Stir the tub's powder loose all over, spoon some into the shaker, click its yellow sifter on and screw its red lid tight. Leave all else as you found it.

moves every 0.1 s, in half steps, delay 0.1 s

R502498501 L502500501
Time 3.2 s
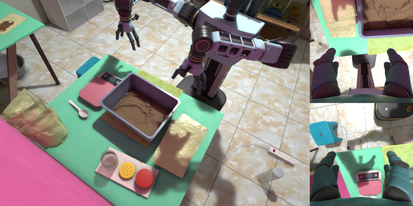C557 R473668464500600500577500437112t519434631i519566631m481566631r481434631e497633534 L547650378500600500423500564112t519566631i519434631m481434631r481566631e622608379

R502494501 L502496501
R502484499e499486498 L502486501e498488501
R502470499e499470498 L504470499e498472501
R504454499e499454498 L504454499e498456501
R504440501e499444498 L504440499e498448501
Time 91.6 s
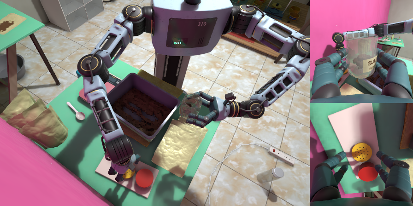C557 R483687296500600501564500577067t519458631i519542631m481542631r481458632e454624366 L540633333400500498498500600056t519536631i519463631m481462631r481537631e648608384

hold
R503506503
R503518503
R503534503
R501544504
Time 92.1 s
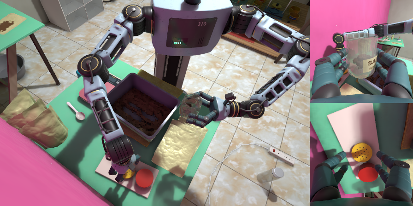C557 R483689296500600500564500577067t519458631i519542631m481542631r481458632e454624366 L540633333400500498498500600056t519536631i519463631m481462631r481537631e648608384

R501550504
R501548504
R501540504
R501530502t500506500i500494500m500494500r500505499
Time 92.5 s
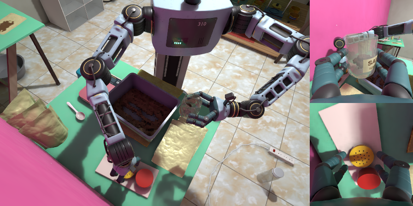C557 R484696296500600500564500577067t519458631i519542631m481542631r481458632e455627366 L540633333400500498498500600056t519536631i519463631m481462631r481537631e648608384

R501516502t500512500i500488500m500488500r500511499
Rt500510500r500511500
R501502502500502500500t500507499i500488499m500488499r500512499
Rt500518495i500471492m500471492r500527493
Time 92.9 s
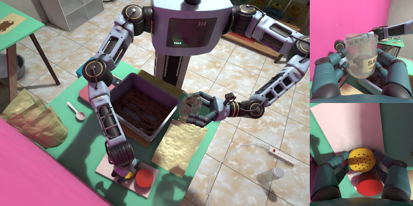C557 R484700296500600500564500577054t519466631i519535631m481535631r481465631e456629366 L540633333400500498498500600056t519536631i519463631m481462631r481537631e648608384

Rt500530490i500456482m500456482r500542483
Ri500456481m500456481r500543482
Rt499526492i500459484m500459484r500539485
Rt499524493i500462486m500462486r500536487
R501490502t499521494i500465488m500465488r500533489
R501476502t499521495i500466489m500467489r500532490
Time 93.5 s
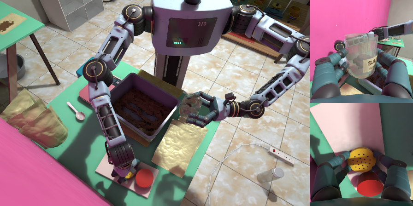C557 R484700296500600500565500576050t519468630i519534631m481533631r481467631e456629366 L540633333400500498498500600056t519536631i519463631m481462631r481537631e648608384

R501450504t499520495i500467489r500531490
R501420504m500468489
R507396509i500467490m500468490r500530491
R516380512
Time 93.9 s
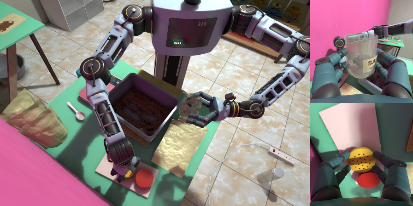C557 R484692296500600500565500576050t519468630i519534631m481533631r481467631e455627366 L540633333400500498498500600056t519536631i519463631m481462631r481537631e648608384

R529374521500498500500e485448498
R541370530e491452496
R551370536500496500500e496452495
R556370538502494499500e504452493
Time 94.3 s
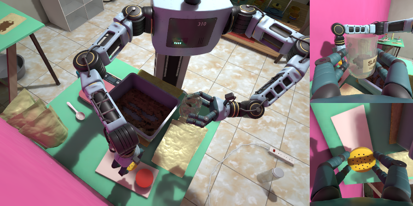C557 R487675298500600499564501577050t519468630i519534631m481533631r481467631e451620367 L540633333400500498498500600056t519536631i519463631m481462631r481537631e648608384

R559370540502494499500e513454488
R559370542502494501500e519456486
R559370542502494499500e525452485
R557370540502494499500e527440486
